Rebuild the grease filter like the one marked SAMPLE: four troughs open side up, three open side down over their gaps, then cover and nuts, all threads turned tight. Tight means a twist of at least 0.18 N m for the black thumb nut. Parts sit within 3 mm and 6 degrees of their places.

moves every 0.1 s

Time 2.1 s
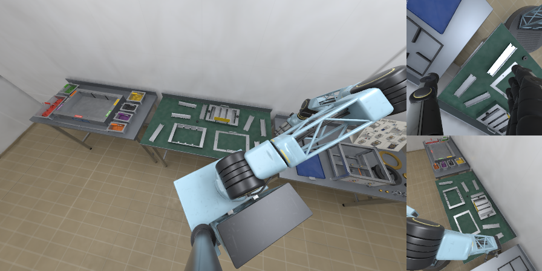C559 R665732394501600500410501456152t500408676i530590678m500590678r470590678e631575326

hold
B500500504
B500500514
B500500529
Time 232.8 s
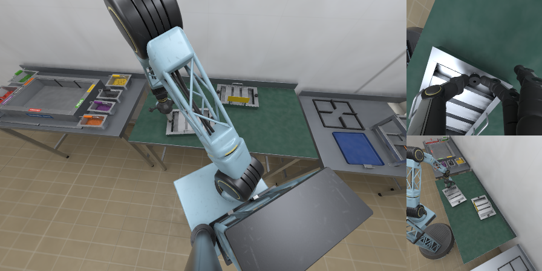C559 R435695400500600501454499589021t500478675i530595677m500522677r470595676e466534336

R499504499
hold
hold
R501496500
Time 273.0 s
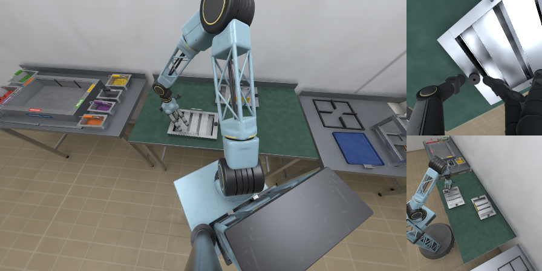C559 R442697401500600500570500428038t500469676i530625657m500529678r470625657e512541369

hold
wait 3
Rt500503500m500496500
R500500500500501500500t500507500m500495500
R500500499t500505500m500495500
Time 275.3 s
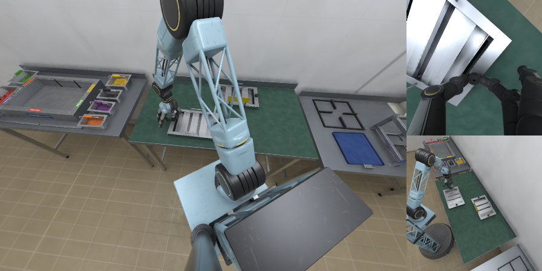C559 R441697401500600500409500458021t500476675i530601674m500521677r470599674e488533352

R500500499500557500500i500497501
R500500499500557499500i500496502
R500500498500558499500
R499500498500558500500e475502482
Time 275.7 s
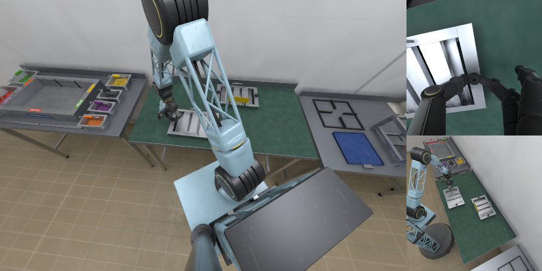C559 R442697401500600500411500546021t500477675i530595676m500521677r470594676e479533345

R500500499500558500500
R499500499500557500500
R499501499499557499500
R499500499499558500500
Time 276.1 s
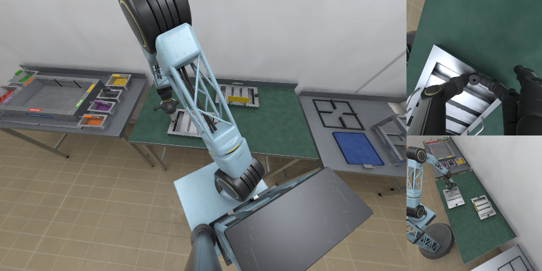C559 R442697401500600500471500596021t500477675i530595677m500521677r470594676e470534339

R499500499500558500500
R499500499500558499500
R499501499500557499500e471509480
R499501499500557499500
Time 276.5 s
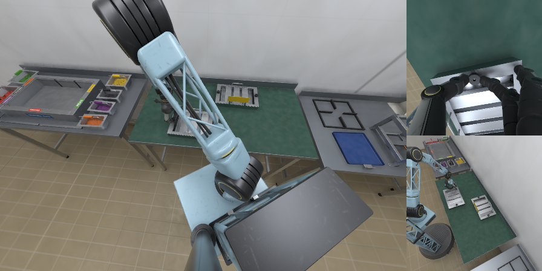C559 R442697401500600500549500587021t500477675i530595677m500521677r470594676e460536332

R499500500500556500500
R499501500500555500500
R500501500500555500500
R500501500500554499500
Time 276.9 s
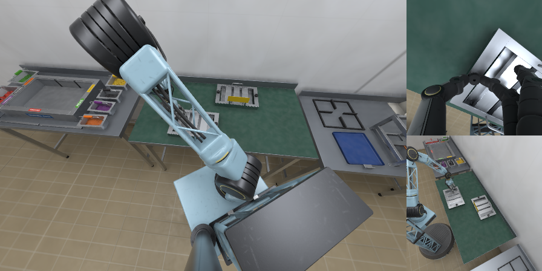C559 R441697401499600500596500528021t500477675i530595677m500521678r470594676e451540325

R500501500499553499500
R500501500499552499500
R500501500500552500500e476516483
R500501500500551500500
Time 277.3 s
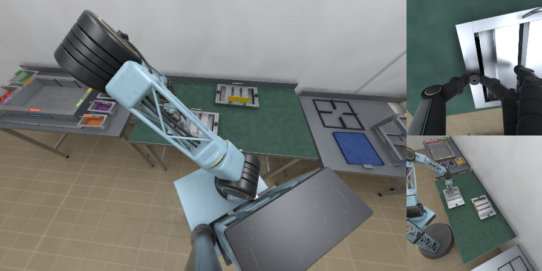C559 R441697401500600500593500464021t500477675i530595677m500521678r470594676e442546319

R500500500500550499500
R500501500500549499500
R500501500500534500500
R501500500500516500500
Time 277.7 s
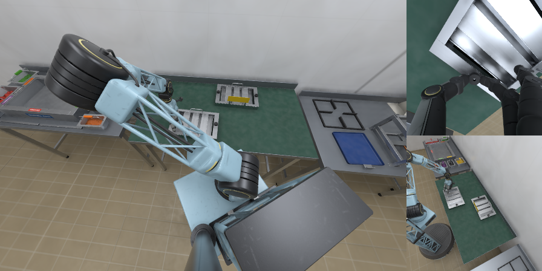C559 R441697401500600500547500411021t500477675i530595677m500521678r470594676e435551314

hold
hold
R500501500500498500500t500510496m500484494
R500500500500497500500t500504499m500493498
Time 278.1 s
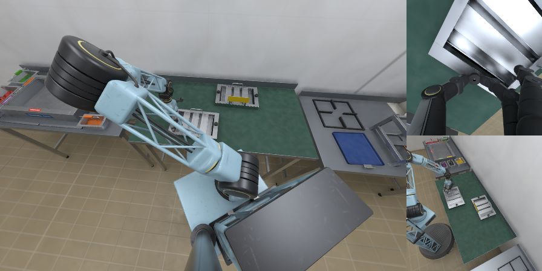C559 R441697401500600500544500410021t500477675i530595677m500521678r470594676e434552313

R500500500500495500500t500499500m500500501
R500500500500492500500m500501500
R501498500500487500500
R500495500500482500500t500499500m500501500
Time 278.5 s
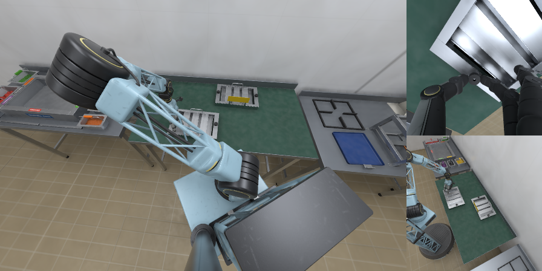C559 R441697401500600500554500416025t500475676i530595677m500523678r470594676e436550314

R500493500500480500500t500498500i500504498m500502500r500504498e509491501
R500492500500478501500t500494500i500510495m500506500r500510495e509490501
R500495499500468501500i500517491r500515492e513488506
R500497500500456500500i500516490r500520488e519484511
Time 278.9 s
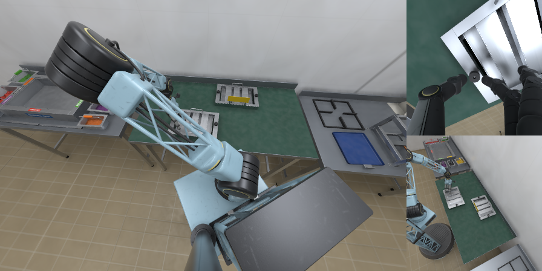C559 R441694401500600500574500433032t500472676i530601674m500527678r470600673e440546315

R501500500500450500500i500515489m500501500
R500499500500448500500i500513490r500510493
R500499500500448501500i500510492r500507495
R500499500500447501500i500506495r500506496
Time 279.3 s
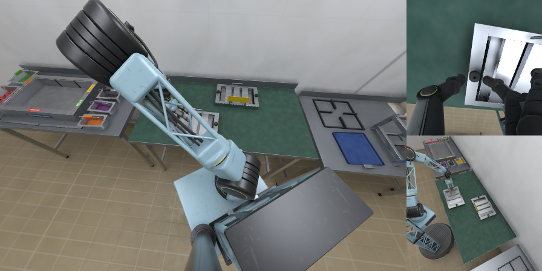C559 R441694401500600500600500496037t500469676i530620661m500529678r470618662e449540322

R501500500500446501500r500505496
R500500500500446500500r500503498e520490514
R500499500500445500500i500501499
R500500499500444500500
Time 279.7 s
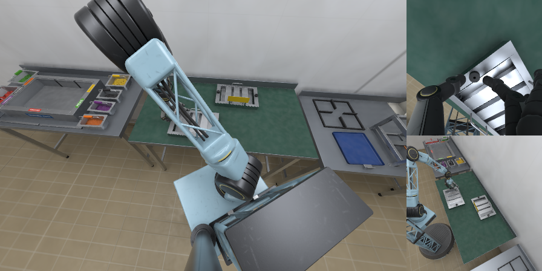C559 R441694401500600500569499572037t500469676i530624657m500529678r470624658e458536328

R501500500500444501500
R501499500500444501500
R500499500500443500500
R500500500500443500500
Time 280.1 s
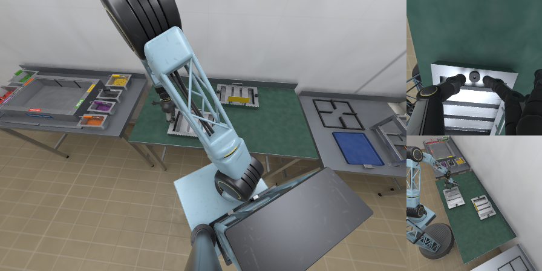C559 R441694401500600501507499600037t500469676i530624657m500529678r470624657e467533334

R500500500499443500500
R501500500499444501500e521497516
R500500500499444501500
R500500499500444501500
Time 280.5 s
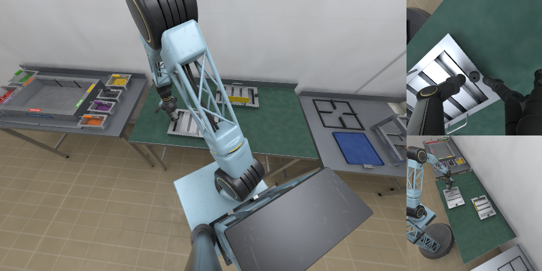C559 R441694401500600500427500568037t500469676i530624657m500529678r470625657e476532341

R500499500500443500500
R501499501500443500500
R500500500500443500500
R500500500500444501500
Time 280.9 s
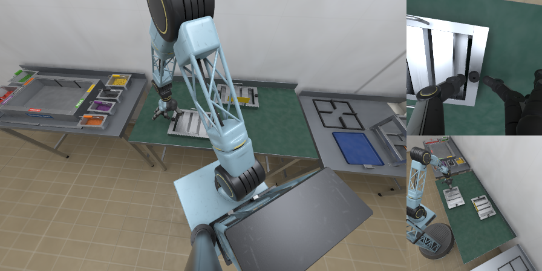C559 R442694401500600500400500495037t500469676i530624657m500529678r470625657e484531347

R500500500500444501500
R501500500500443500500
R500500500499443500500
R500500500499443500500
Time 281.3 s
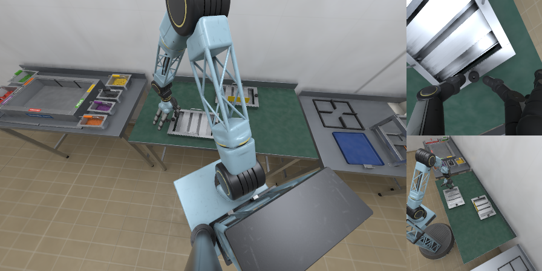C559 R441694401500600500434501425037t500469676i530624657m500529678r470625657e494533354

R500500501500444501500
R500500500500444501500e521506515
R500500500500444500500
R500500500500445500500
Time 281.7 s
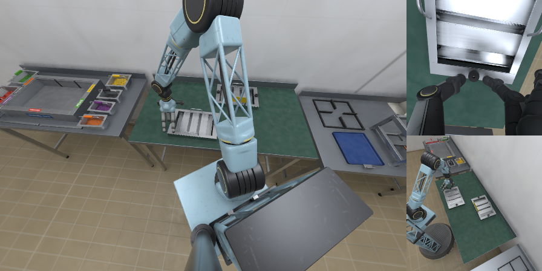C559 R441694401500600500506500400037t500469676i530624657m500529678r470625657e502535360

R500501500500450501500
R501504500500463501500
R500507500500474500500
R499508500500480500500
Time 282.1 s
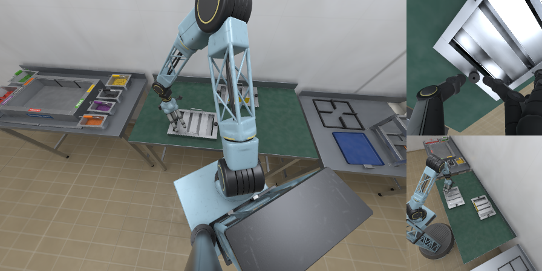C559 R441695401500600500555501417037t500469676i530624657m500529678r470625657e509539366

R500505499500484500500
R501503500500491500500
hold
hold
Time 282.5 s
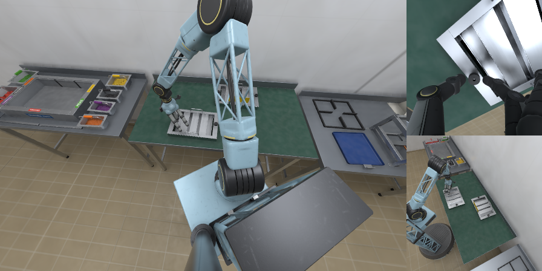C559 R441697401500600500570500429037t500469676i530624657m500529678r470625657e510540368

hold
Rt500501500m500499500
R500500500500501500500t500505500m500495500
R500500500500502500500m500495500
Rt500505500m500495500
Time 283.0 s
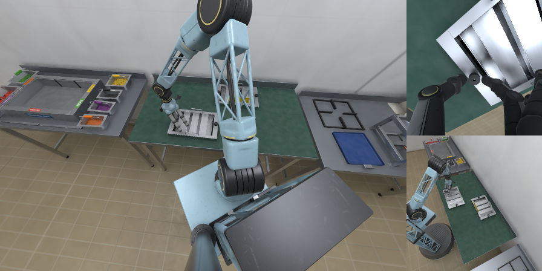C559 R441697401500600500569500428030t500472676i530624657m500526678r470625657e510540368

R500500500500501500500t500505500m500495500
R500500500500502500500t500501500m500499500
R500500500500508500500t500504499i500498502m500494498r500498501
R500500500500516500500t500508497i500495505m500486495r500495504
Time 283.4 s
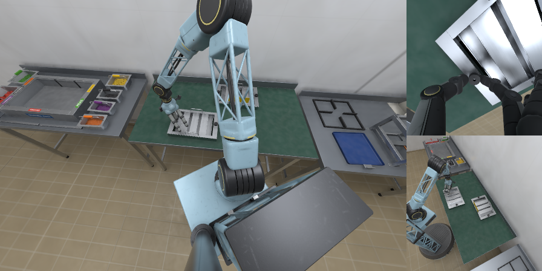C559 R441697401500600500566500425024t500475676i530624657m500523678r470624658e509540367

R500501499500531500500t500513495i500493506m500479492r500493506
R499500500500545500500i500492506r500492506
R499500500500554500500t500512496i500492506r500492506
R500500500500556500500i500492506r500492506
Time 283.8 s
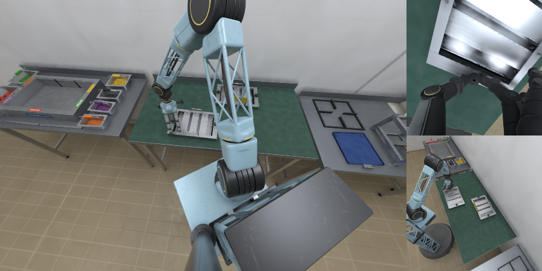C559 R441697401500600500526500403021t500477675i530616664m500521677r470616664e503537363

R500500500500556500500i500492505r500492505
R500500500500557499500i500492505r500492505e474493481
R500500499500557499500i500492505r500492505
R499500499500558499500i500492505r500492505
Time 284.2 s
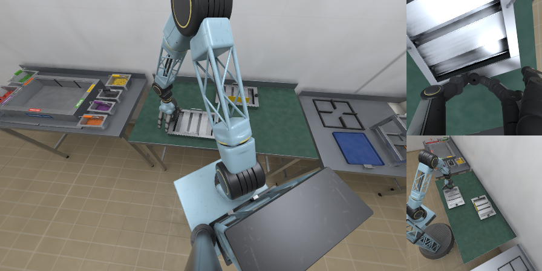C559 R441697401500600500441500419021t500477675i530606671m500520677r470606671e493534356

R500500500500558500500t500513496i500492504r500492504
R500500500500558500500
R500500499500557500500i500496502r500496502
R500500499500557499500i500496502r500496502
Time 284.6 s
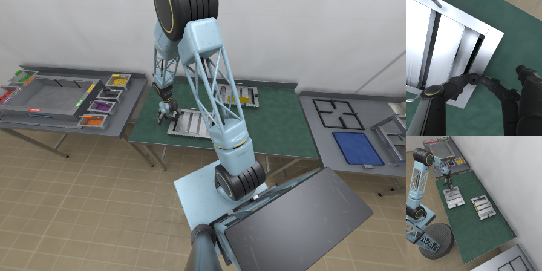C559 R441697401500600500401500487021t500476675i530598675m500520677r470598675e485533350

R500500499500558499500e474499482
R500500499500558499500
R500500499500558500500
R500500499500557500500
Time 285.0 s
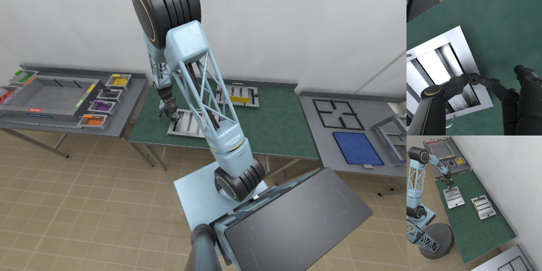C559 R442697401500600500422500563021t500477675i530595676m500520677r470595676e475533343

R499500499500557500500
R499500499500558499500
R500500499500558499500e473506481
R499501499500558499500
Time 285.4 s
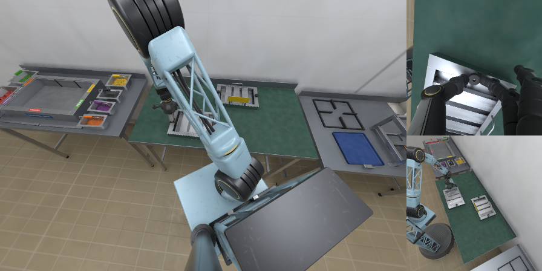C559 R441697401500600500491500600021t500477675i530595677m500521677r470595677e466535336

R499501499500557500500
R500500499500556500500
R500500499500555500500
R499501500500554499500e474511482
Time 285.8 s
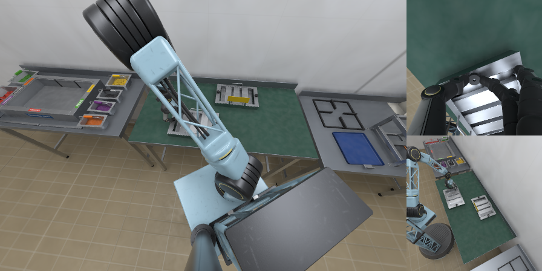C559 R441697401500600500564500577021t500477675i530595677m500521678r470595677e457537330

R499501500499554499500
R499501500500553500500
R500501500500553500500
R500500499500552500500e476515482
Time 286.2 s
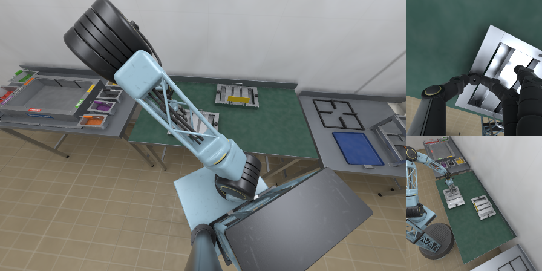C559 R441697401500600500599500513021t500477675i530595677m500521678r470595677e448542323

R500501500499552499500
R500501500500551499500
R500501500500551499500
R500500500500550500500
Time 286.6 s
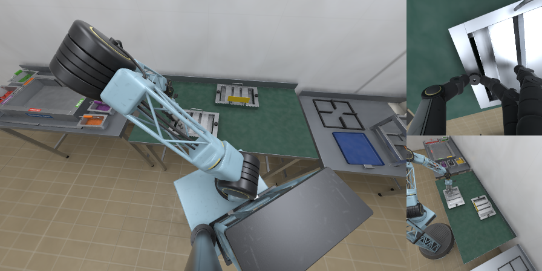C559 R441697401500600500583500444021t500477675i530595677m500521678r470594677e438548316

R500501500500550500500
R500501500500538500500
R500500500500520500500
hold
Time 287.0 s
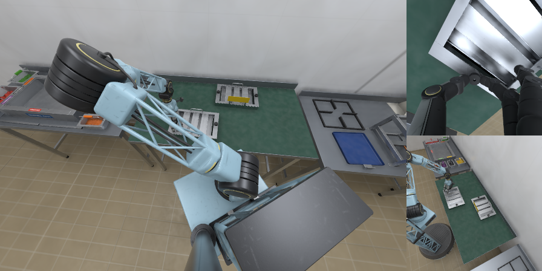C559 R441697401500600500545500411021t500478675i530595677m500521678r470594677e433553313

hold
Rt500511496m500481493
R500500500500498500500t500505498m500491497
R500501499500497500500t500499500m500500501
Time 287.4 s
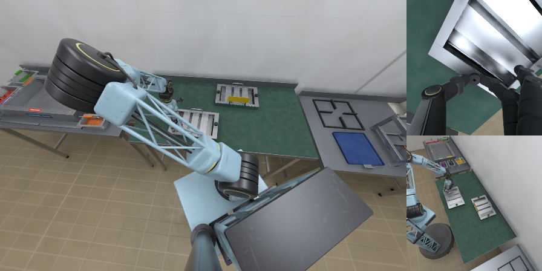C559 R441697401500600500544500410021t500477675i530595677m500521678r470594677e433553313

R500501499500495500500m500501500e499501499
R500500499500492500500
R500498500500487500500t500499500m500501500
R500495500500482500500t500499500m500501500
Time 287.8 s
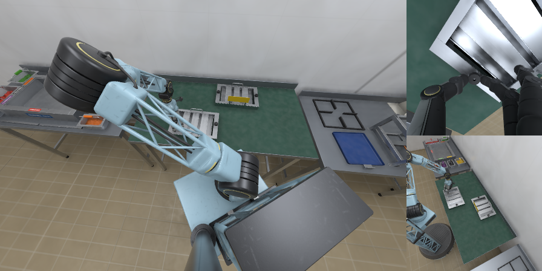C559 R441697401500600500552500414024t500476676i530595677m500523678r470594677e434552313

R501492500500480500500t500494500i500504498m500505500r500504498
R500492500500478500500t500493500i500516491m500506500r500516491
R500495500500468500500t500495500i500517491m500504500r500517491
R500498500500456500500i500516490m500502500r500516490
